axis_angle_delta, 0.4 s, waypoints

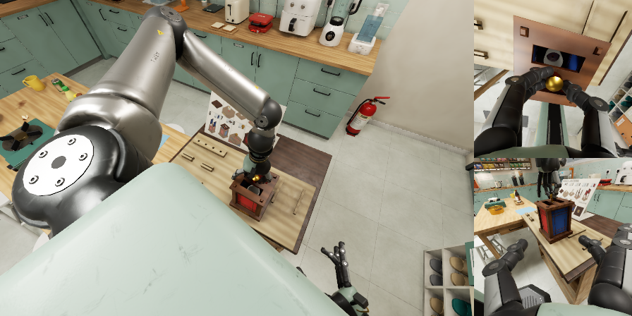R 303 -86 214, 31 94 -14, 95 -31 0, 85, tips 0 -52 145, 23 100 131, 0 50 147, -23 100 131. L 399 220 230, 0 0 -100, 33 -94 0, 21, tips 0 22 144, 23 -8 146, 0 -17 146, -23 -78 145. Base. Head 42 55. Camera 107 47 856, 42 38 -82, 67 -74 0

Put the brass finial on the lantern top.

right position: 0.0 0.0 0.0; gripper: 8.5; thumb: 0.0 -0.1 0.0; index: 0.0 0.2 -0.2; middle: 0.0 0.0 0.0; ring: 0.0 0.2 -0.2
left position: 0.2 0.5 0.0; rotation: 0.00 -0.01 -1.00 54.8; gripper: 0.6; thumb: 0.0 -1.2 -0.4; index: 0.0 0.6 -0.2; middle: 0.0 1.1 -0.4; ring: 0.0 -0.1 0.0
base: 0.1 0.0 0.0
head: -0.1 0.0
